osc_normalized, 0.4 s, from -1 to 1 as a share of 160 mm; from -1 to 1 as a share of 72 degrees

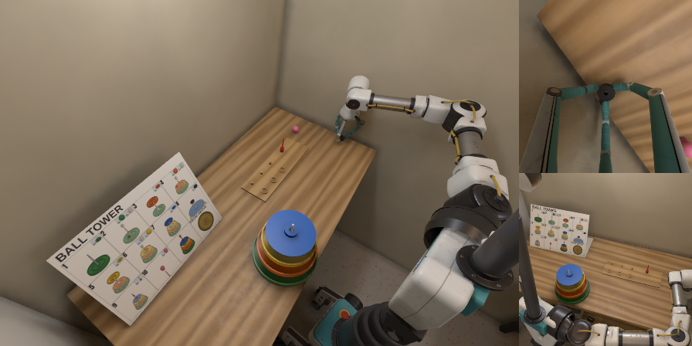R 601 -536 17, 3 -14 -99, 74 66 -7, 33, tips 0 -22 200, 20 12 199, -21 12 199. Base. Camera 191 453 862, 45 -47 -76, -68 -73 5

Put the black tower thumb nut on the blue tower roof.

[0.000, 0.000, 0.000, 0.000, 0.000, 0.000, 0.82, 0.000, 0.059, -0.022, -0.080, -0.043, -0.029, 0.080, -0.047, -0.029, 0.000, 0.000, 0.000]
